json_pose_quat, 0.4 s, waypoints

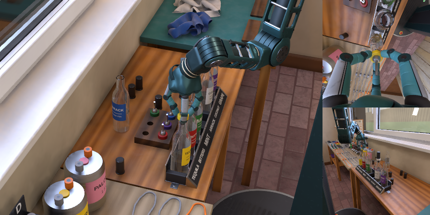R 271 301 240, -1 0 -100, -100 4 1, 25, tips 0 -20 151, 18 11 152, -18 10 151. Base. Camera -208 1405 1174, 36 -71 -60, -88 -46 3
{"arm": {"position": [0.271, 0.301, 0.240], "rotation": [0.002, 0.692, -0.722, -0.001], "gripper": 0.025, "thumb": [0.000, -0.020, 0.151], "index": [0.018, 0.011, 0.152], "middle": [-0.018, 0.010, 0.151]}, "base": [0.000, 0.000, 0.000]}

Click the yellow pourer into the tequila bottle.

{"arm": {"position": [0.271, 0.301, 0.233], "rotation": [0.001, 0.692, -0.722, -0.002], "gripper": 0.010, "thumb": [0.000, 0.004, 0.136], "index": [-0.015, -0.008, 0.127], "middle": [0.014, -0.009, 0.129]}}
